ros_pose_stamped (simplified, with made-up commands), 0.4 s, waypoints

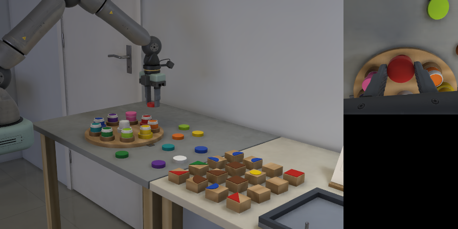R 590 -169 105, 1 0 -100, 0 -100 0, 43. Camera -478 -1511 522, 63 73 -26, 75 -66 0
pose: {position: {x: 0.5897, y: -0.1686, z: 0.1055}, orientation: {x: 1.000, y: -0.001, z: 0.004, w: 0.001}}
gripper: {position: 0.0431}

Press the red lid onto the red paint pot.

pose: {position: {x: 0.5588, y: -0.1689, z: 0.1049}, orientation: {x: 1.000, y: -0.001, z: 0.001, w: 0.001}}
gripper: {position: 0.0320}
